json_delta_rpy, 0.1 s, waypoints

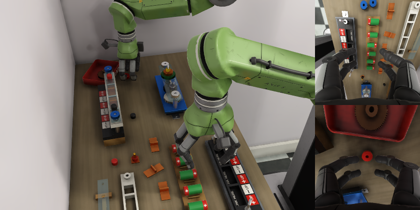R 540 -354 15, 0 0 -100, -27 -96 0, 32, tips 18 -24 130, 18 24 130, -18 24 130, -18 -24 130. L 426 165 151, 0 0 -100, 100 0 0, 55, tips 18 36 146, 18 -36 146, -18 -36 147, -18 36 146. Base. Camera 587 585 683, -11 -74 -66, -98 17 -3

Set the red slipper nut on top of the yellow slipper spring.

{"right": {"position": {"x": 0.9, "y": 0.0, "z": -14.5}, "rotation": {"roll": -0.1, "pitch": -0.1, "yaw": 0.0}, "thumb": {"thumb_x": 0.0, "thumb_y": -0.2, "thumb_z": 0.0}, "index": {"index_x": 0.0, "index_y": -0.1, "index_z": 0.1}, "middle": {"middle_x": 0.0, "middle_y": -0.2, "middle_z": 0.0}, "ring": {"ring_x": 0.0, "ring_y": 0.2, "ring_z": 0.0}}, "left": {"position": {"x": 0.1, "y": 0.6, "z": -0.1}, "rotation": {"roll": -0.2, "pitch": 0.2, "yaw": 0.4}, "thumb": {"thumb_x": 0.0, "thumb_y": -0.3, "thumb_z": 0.0}, "middle": {"middle_x": 0.0, "middle_y": -0.3, "middle_z": 0.0}}, "base": {"forward": -0.7, "left": 0.3, "turn_left": 0.0}}
